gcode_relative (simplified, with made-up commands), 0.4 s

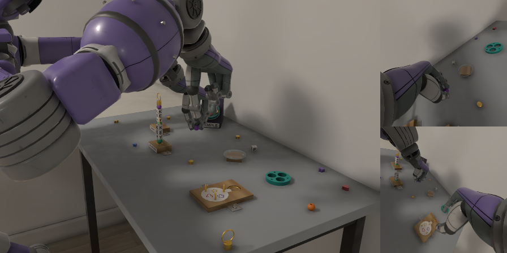R 451 -333 1001, 1 0 -100, 92 39 1, 21, tips 15 22 124, 15 72 125, 7 43 74, -10 40 66. L 558 -104 883, 1 0 -100, -100 -1 -1, 5, tips 14 -35 124, 24 -56 126, 6 -54 125, -10 -40 59. Base. Camera 98 -922 1214, 45 83 -34, 88 -47 0

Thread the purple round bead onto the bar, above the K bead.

T1 G91 G1 X0.0 Y0.0 Z0.0 A0.0 B0.0 C0.0 S21.4
T2 G91 G1 X-50.8 Y52.0 Z31.3 A0.0 B0.0 C0.0 S0.0
T2 M100 (thumb) 0.4 1.3 -0.5
T2 M100 (ring) 0.0 -0.8 -1.5
